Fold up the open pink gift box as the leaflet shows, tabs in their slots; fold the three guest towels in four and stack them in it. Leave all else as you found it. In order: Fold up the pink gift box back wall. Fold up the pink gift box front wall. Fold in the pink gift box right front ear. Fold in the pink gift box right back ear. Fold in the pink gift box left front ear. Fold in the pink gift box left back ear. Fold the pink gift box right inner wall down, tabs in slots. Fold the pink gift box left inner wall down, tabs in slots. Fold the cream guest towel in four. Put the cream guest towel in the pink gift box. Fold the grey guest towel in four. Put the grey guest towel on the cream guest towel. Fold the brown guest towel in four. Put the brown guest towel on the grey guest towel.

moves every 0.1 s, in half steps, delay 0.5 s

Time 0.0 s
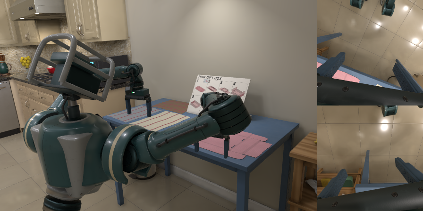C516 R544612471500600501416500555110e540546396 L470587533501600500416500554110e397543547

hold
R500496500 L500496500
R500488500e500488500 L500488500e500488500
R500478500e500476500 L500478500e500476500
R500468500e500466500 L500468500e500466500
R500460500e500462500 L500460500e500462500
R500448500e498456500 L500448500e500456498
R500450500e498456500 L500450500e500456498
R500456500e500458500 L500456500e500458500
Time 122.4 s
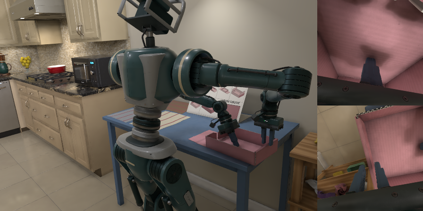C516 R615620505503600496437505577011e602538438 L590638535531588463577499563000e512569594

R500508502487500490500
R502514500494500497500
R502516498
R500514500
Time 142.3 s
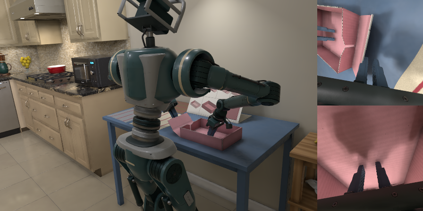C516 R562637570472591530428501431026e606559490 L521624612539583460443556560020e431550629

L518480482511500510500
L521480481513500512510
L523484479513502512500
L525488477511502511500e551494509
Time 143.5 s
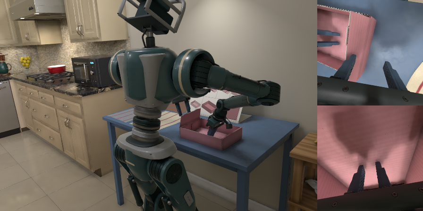C516 R562637570472591530428501431026e606559490 L533613599520596479434529569063e454546634

L514528488
L510530489500500502492
L507526491502500502500
L505524495503500504500
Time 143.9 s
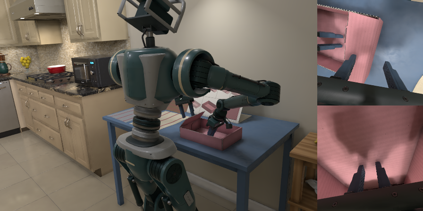C516 R562637570472591530428501431026e605559490 L537616595520596479434529569060e459549633

L502524498507500509500
L500522502512500514496
L497522504514502514500
L497522504514502514497
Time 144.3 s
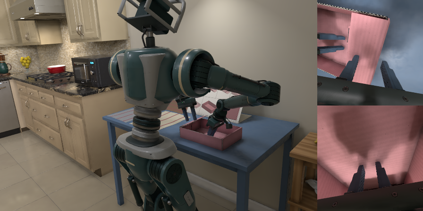C516 R562637570472591530428501431026e605559490 L540621592521596479434529569047e463552632

L496520503514500516500
L495520505514500514496
L495520505511500511500
L495522505509500509497
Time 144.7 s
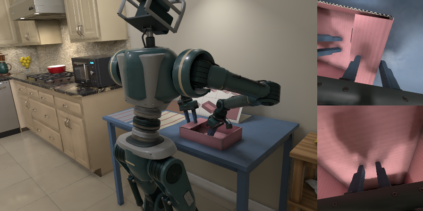C516 R562637570472591530428501431026e606559490 L541625591515598485432521570043e469553631

L495524505507500509500
L495522505507500509500
L495516505
L497510504
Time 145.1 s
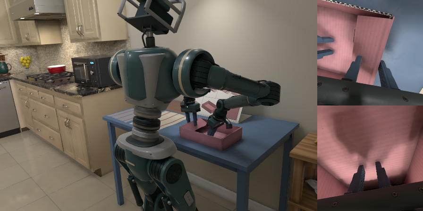C516 R562637570472591530428501431026e605559490 L541627591506600495431508572037e475553629

R500518498498500500500
hold
hold
L500514502
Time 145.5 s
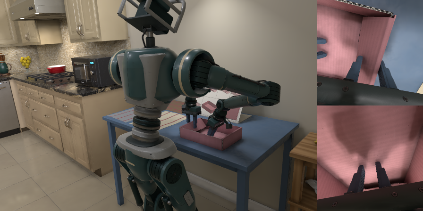C516 R562637570472591530428501431026e605559490 L540631592501600500431501572035e478554628

L502524498500500502503
L502530498e511508493
L500530500
L500526502502500500497
L497522504502500500480
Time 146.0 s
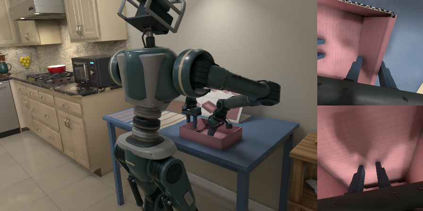C516 R562637570472591530428501431026e605559490 L540631592501600500431501572035e479554628

L495512505
L497506504498500500490
L495504507498500500490
L493502509498502500490
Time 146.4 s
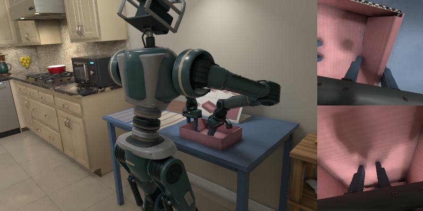C516 R562637570472591530428501431026e605559490 L541636591500600500431500572039e480556627

L490500511500502502490
L490500511502500502490
R500518498498500500500 L492500511503500504490
L493500509503500504490
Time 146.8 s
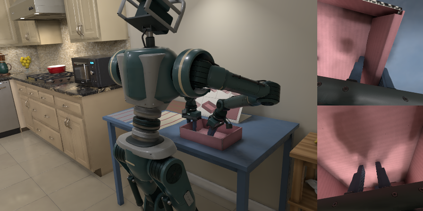C516 R562637570472591530428501431026e605559490 L540637592501600500430501572027e478557627

L495500507503500504491
L495502507505500507492
L497502506503502504493
L500502502502502502495
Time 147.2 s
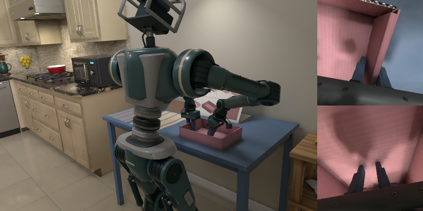C516 R562637570472591530428500431026e605559490 L539637593502600499431502572018e477556628

L500502502502500502495
hold
hold
L500504502
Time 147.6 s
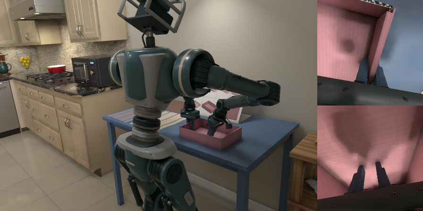C516 R562637570472591530428500431026e605559490 L538637594499600501430499572009e477556628

L500508502
L500512502
L500514502
L500518502
L500520502
L500524502
L500526502
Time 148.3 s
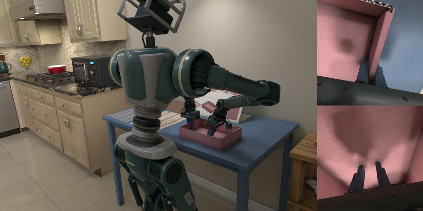C516 R562637570472591530428501431026e605559490 L538637594499600501430499572009e477556628

hold
L500524502500502502510
L500518502500502502504
L500514502500500502508
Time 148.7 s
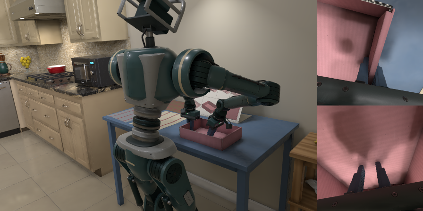C516 R562637570472591530428501431026e605559490 L538637594499600501430499572009e477556627

L502500502500500500500
L502498500498500500508
L504496499
L504492501498500498500
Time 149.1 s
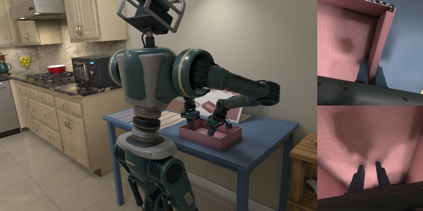C516 R562637570472591530428500431026e605559490 L538639594499600501431498572013e478557627

L502482500
L502474500
L502482500
hold
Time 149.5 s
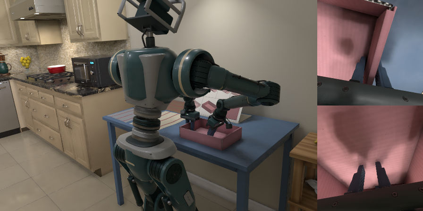C516 R562637570472591530428500431026e605559490 L538638594499600501431499572022e477557627

hold
hold
hold
hold
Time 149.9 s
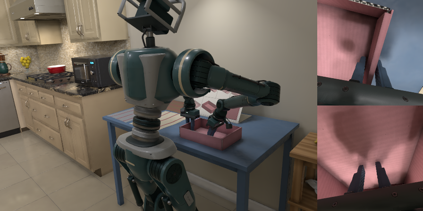C516 R562637570472591530428500431026e605559490 L538634594500600500431500572022e476555628

L502502502
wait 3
L500476502
L500450502e499468510
L502438502
L502442500502500502493
L502464500509500509500
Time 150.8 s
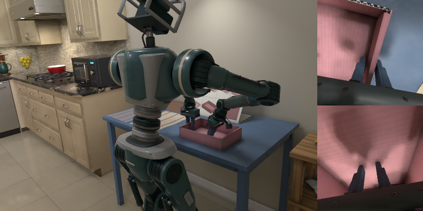C516 R562637570472591530428500431026e605559490 L538634594500600500431500572022e476555628

L502490500516500516491
L502502498519500521500
L502502500519500521492
L502500500520500519500
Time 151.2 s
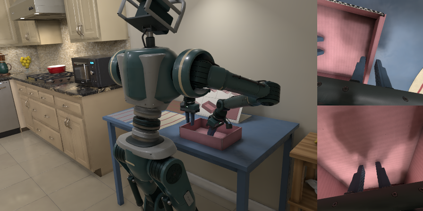C516 R562637570472591530428500431026e605559490 L538623594500600501431500572022e476548630

L502502500520500517500
L502508500513500512500
L502514502
L500516502
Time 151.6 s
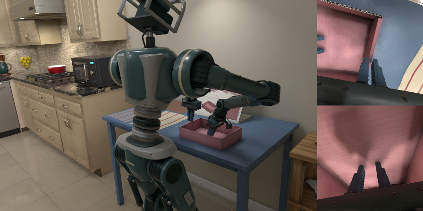C516 R562637570472591530428500431026e605559490 L538620594489599512431483571004e486547627

L500514500
L502514500
L502518500
L500522500
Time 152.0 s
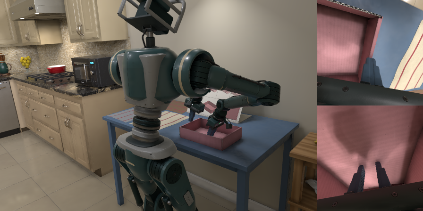C516 R562637570472591530428500431026e605559490 L539621594478595523434469568000e493548623

L500524502
hold
hold
hold
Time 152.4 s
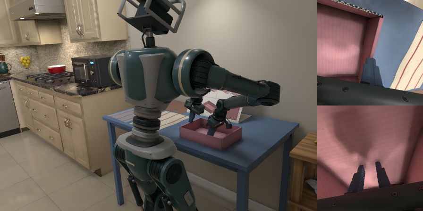C516 R562637570472591530428501431026e605559490 L539623594478595523434468568000e493548623

hold
hold
hold
hold
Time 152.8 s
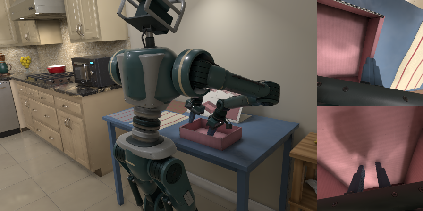C516 R562637570472591530428501431026e605559490 L539623594478595523434468568000e493549623

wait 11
R503510496 L497510504
R503500496 L495498505
R503490496 L495486507
R502480498498500500503e506482501 L493476505498504500510e491478509
R501470496496500497500 L490480497496516499507
R503468492493500493500 L485492490494528499506
R506468489493500491500 L483498488492532499500
R504468488493500493503 L484498486492534501504
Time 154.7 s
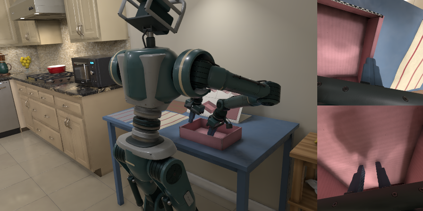C516 R563636570472591529428500431026e606559489 L538622595478595522434469568000e492548624

R506468489491500493500 L484498486492534501500
R506468489491500493500 L484500484492534501504
R504466488491500493500 L484500486492534501500
R506466489491500493503 L484498486492534499503
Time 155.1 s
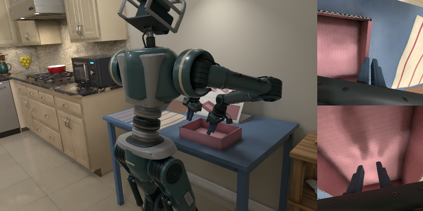C516 R563629568476593526428500431029e607554490 L535619593483596522447472580008e489545626

R506468489493500493500 L484498484492534499500
R504470486493500493500 L482500483492534501504e489490507
R495480473493500493500 L484498486492534501500
R489494462493500493503e503484496 L484498486492536501503
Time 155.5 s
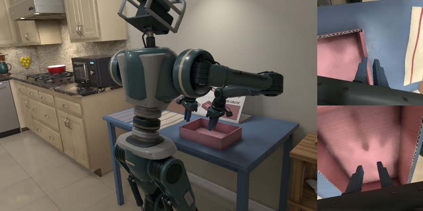C516 R564621565481596519428500431035e608549491 L532618589488597520472477593017e486544627

R486500456493500493500 L484498484492534501500
R486500456493500493500 L484498484492534499504
R484500453493500493500 L484498484492534499500
R484500453493500493500 L482498485492534501503
